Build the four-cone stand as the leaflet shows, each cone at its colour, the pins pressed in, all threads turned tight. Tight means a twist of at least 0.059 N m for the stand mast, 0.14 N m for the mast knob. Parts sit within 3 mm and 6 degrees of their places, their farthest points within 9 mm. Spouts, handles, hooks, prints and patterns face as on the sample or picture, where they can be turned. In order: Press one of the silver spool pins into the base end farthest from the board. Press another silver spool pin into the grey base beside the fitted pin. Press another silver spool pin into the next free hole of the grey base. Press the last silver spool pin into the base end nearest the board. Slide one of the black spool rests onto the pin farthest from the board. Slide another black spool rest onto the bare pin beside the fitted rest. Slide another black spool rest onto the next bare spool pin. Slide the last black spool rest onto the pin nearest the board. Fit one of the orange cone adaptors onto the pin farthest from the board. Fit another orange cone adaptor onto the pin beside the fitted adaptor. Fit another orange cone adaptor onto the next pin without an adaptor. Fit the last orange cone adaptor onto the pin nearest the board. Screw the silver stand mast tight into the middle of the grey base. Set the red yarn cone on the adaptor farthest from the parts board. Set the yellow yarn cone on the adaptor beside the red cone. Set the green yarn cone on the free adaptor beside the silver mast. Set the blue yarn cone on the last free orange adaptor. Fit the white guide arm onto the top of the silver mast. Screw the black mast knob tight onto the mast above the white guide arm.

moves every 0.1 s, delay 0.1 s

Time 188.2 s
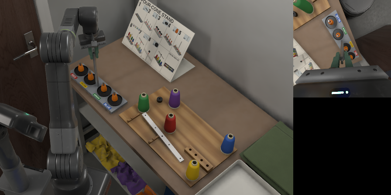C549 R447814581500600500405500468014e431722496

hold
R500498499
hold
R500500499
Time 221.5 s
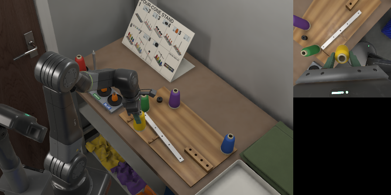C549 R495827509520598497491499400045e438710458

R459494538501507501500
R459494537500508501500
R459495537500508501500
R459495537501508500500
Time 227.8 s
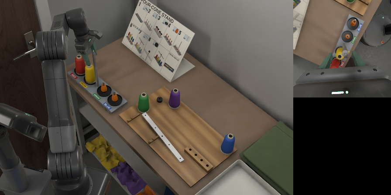C549 R446820583519598495475500403063e426725501

R529491483500482500500
R529494483500482500500
R529497484500482499500
R530500484500482499500
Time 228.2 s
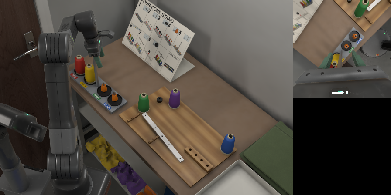C549 R458817576520598500502500400063e431721494

R529501483500481500500
R528502481500481500500
R527503480500482500500
R527504480500482500500
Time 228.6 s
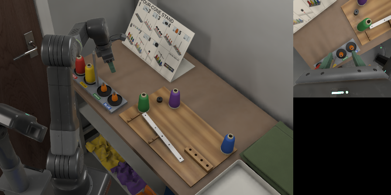C549 R471818569519598506529500404063e436718487

R527505481500482499500
R527505480500482499500
R526505480500481500500
R526505481500481500500
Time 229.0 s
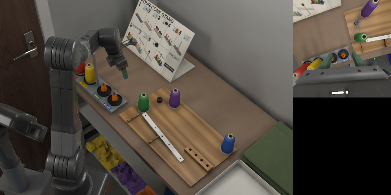C549 R482821561516598511555500416063e440716482

R527505481500482500500
R527505481500482499500
R527505481500481499500
R526506481500481500500
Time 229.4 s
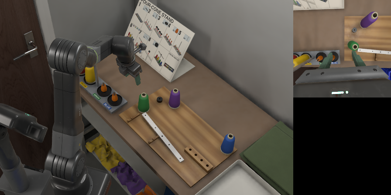C549 R494823553513598515576500434063e444715479

R524509482500483500500
R520513484500484499500
R513516490500489499500
R507516494
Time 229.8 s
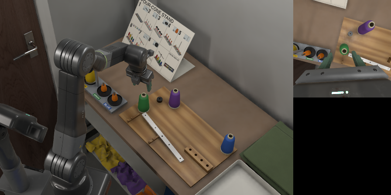C549 R503829547509598518588500453063e449716479

R502510497
R500503499500500500500
hold
hold
R499499499
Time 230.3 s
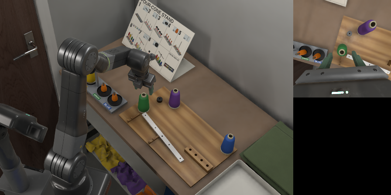C549 R504832546509598518588500453063e451717481

hold
hold
R498499500
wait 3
R499506499
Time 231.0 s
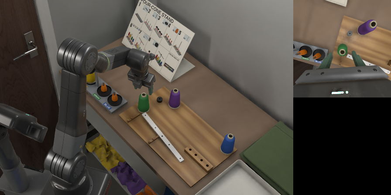C549 R503832546509598518588500453063e450717480

R499513499
R500522499
R500527499
R500525499
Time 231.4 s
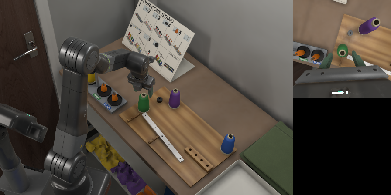C549 R503839546509598518588500453063e453719485

R499520499
R499514499
R499510500
hold
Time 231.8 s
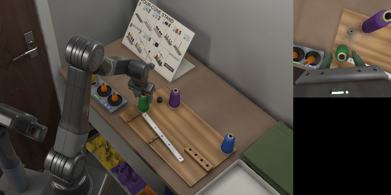C549 R503847546509598518588500453063e455722490

R499501499
hold
hold
R500499499500500500479
hold
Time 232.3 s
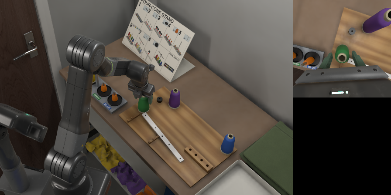C549 R503848546509598518588500453063e455722490

hold
hold
R499500499500500500495
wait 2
R499492499
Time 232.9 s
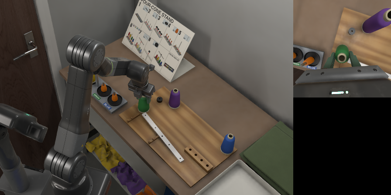C549 R503848546509598518588500453044e455722490

R499482500
R496470501500497500500
R491462504500494500500
R480462510500492500500
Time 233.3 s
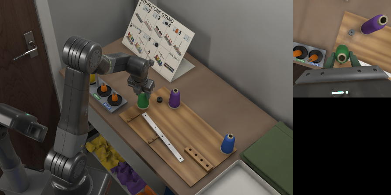C549 R502837547508598518590500457044e451718483

R469468516500490500500
R461475520500490500500
R458481521500490500500
R456485522500490500500
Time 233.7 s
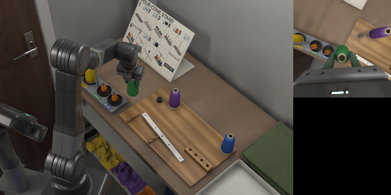C549 R486826555506598518596500471044e443715479

R456487523501489500500
R455490523500489501500
R456493522500490501500
R458498521500491500500
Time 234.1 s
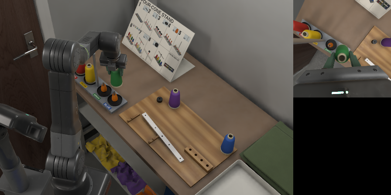C549 R467821565503598519599500486044e437715480

R463502519501492500500
R475508513
R487512506
R495508501500499501500
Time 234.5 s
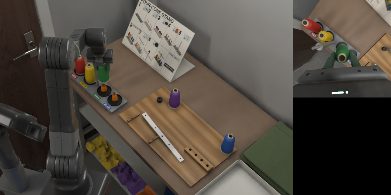C549 R456825571502598520600500493044e434717485

R499502499
hold
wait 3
R501499499
hold
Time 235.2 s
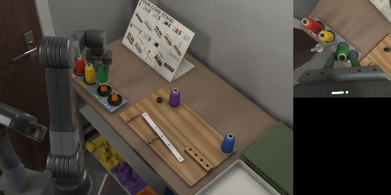C549 R455826571501598520600500494044e434717485

R501499499
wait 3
R500503499
R500506499
R500508499
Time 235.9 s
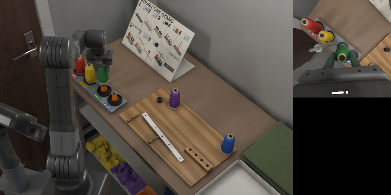C549 R456827571501598520600500494044e434717486

R500508499
R500508499
R499509499
R499512498
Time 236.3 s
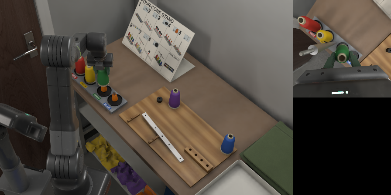C549 R456831571501598520600500494044e434718488

R500515499
R500517499
R500518499
R500518499
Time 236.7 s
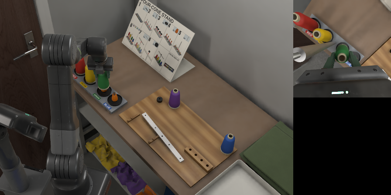C549 R456838571501598520600500494044e434720493

R500517499
R500513499
R500509498
R500504499
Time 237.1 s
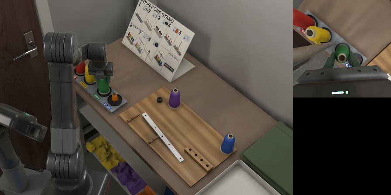C549 R456845571501598520600500494044e435723497

hold
hold
R500500499500501500518
hold
hold
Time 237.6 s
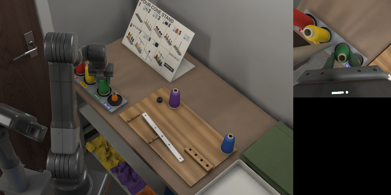C549 R456845571501598520600500493044e435723497

hold
hold
hold
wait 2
R500490499
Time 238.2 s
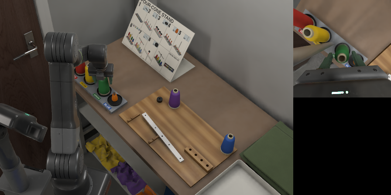C549 R456846571501598520600500493062e435723497

R501478498
R504466496500501500500
R510460493499504500500
R525468484499507500500
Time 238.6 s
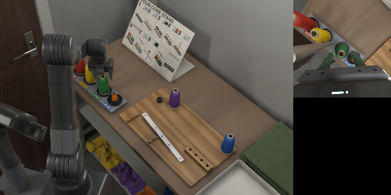C549 R458833570502598519600500491062e435718489

R540480476498510500500
R548490471498512500500
R549494471498512500500
R548496470498511500500
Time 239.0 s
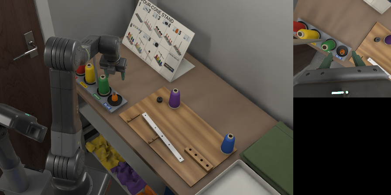C549 R477827559504599516597500475062e440716481

R548498471498511500500
R548499470498511500500
R548499470498512501500
R548499471498512501500
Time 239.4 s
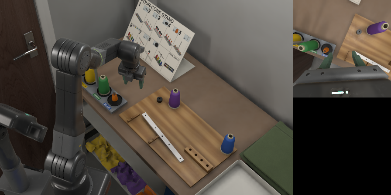C549 R497826546505599513591501459062e448716478

R548499471498511500500
R548499471498511500500
R548499470498511500500
R548498471498511501500
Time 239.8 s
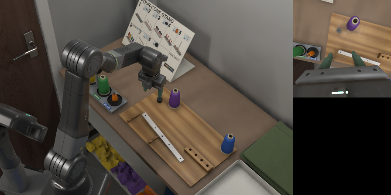C549 R519826534506599509583501444062e456717478

R547498471498512501500
R547499471498512501500
R547499470498511500500
R547499471498511500500
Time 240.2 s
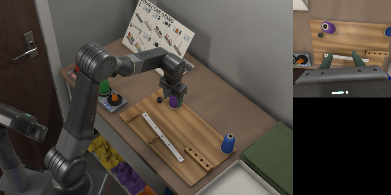C549 R540826522505600506572501431062e468721477

R546499471498511501500
R547498471498511501500
R547498471499512501500
R546499471499512501500
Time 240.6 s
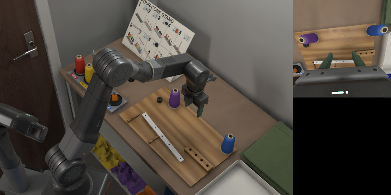C549 R560825509503600503559500419062e481726476

R546499471499511501500
R546500471499511501500
R546502472499511501500
R544506473499511501500
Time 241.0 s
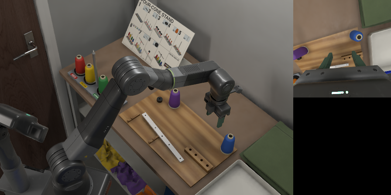C549 R581826497501600501545500411062e496736475

R540510475499510501500
R527513482
R514514491500502500500
R504508497
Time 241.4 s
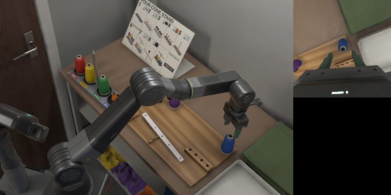C549 R594831489499600500536500407062e506745473

hold
R499499499
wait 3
R498499501
hold
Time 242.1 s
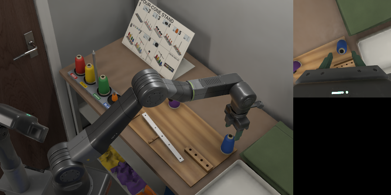C549 R594832489500600500536500407062e507746473

hold
hold
R498505499
R498513499
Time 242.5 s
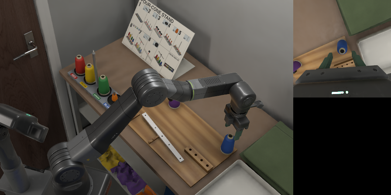C549 R594833490500600500536500407062e507746473

R499521500
R499526500
R499525500
R499520499
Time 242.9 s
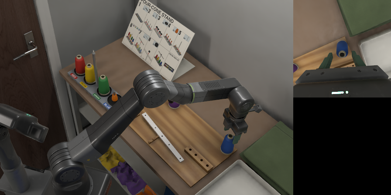C549 R594842490500600500536500407062e510749474

R499514499
R499509499
R498505499
hold
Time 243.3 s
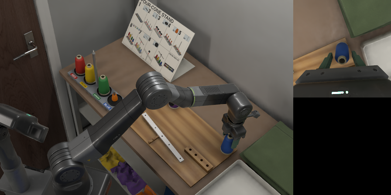C549 R594848489500600500536500407062e511751475

R499499500
hold
R499499500500500500479
hold
hold
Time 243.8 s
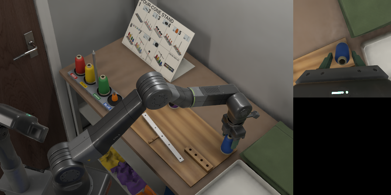C549 R594849490500600500536500407062e511751475

hold
hold
R499499499500500499493
hold
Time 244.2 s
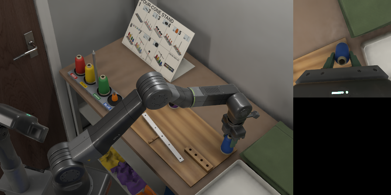C549 R594849490500600500536500407046e511750475

R499499499500500500504
hold
hold
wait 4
R499489500
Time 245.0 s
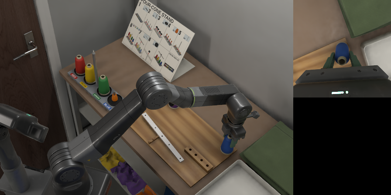C549 R594849489500600500536500407046e511751475

R497478501500499500500
R487469506500496500500
R475467512500492500500
R463473519500490500500
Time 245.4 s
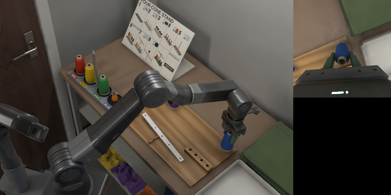C549 R591839491500600500540500408046e504744475

R455481523500489500500
R451487525500489500500
R450489526500489500500
R450491526500489500500
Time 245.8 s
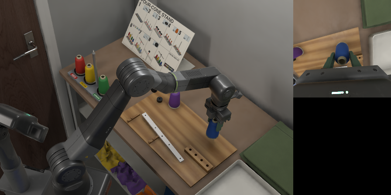C549 R571832502500600500554500416046e489732477

R450492526500488500500
R449492526500488501500
R450492526500489501500
R450493526500489500500
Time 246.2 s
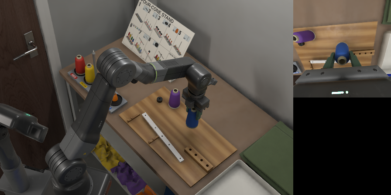C549 R550829513500600500568500427046e475724479

R450493526500488500500
R450492526501488500500
R450492526501489501500
R449492526500489501500
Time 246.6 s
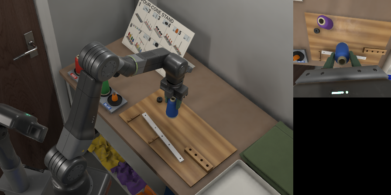C549 R529826525501600500580499440046e462719479

R449493526500489500500
R450493526500489500500
R450492526500488501500
R450493526500488501500
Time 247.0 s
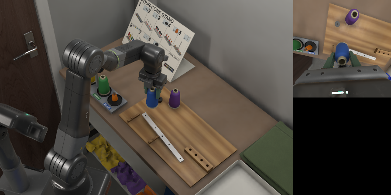C549 R507823536501600499589499454046e451717479

R450493525501489500500
R450495526501489500500
R451496526500489501500
R453500525500489501500
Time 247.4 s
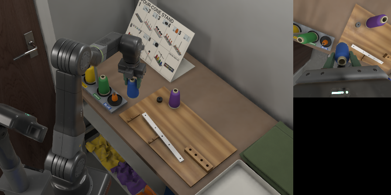C549 R486821548501600500595499470046e443716480

R456504523501490500500
R469510516501494500500
R483513509
R494509503
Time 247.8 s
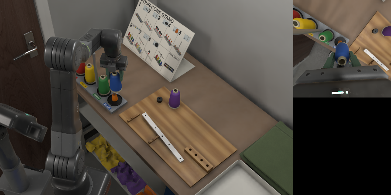C549 R470824556501600500598499481046e439717484

hold
hold
R500499499
hold
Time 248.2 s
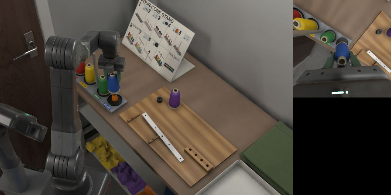C549 R469826557500600500598500481046e439717485

hold
R501499499
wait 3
R500503498
R500507498
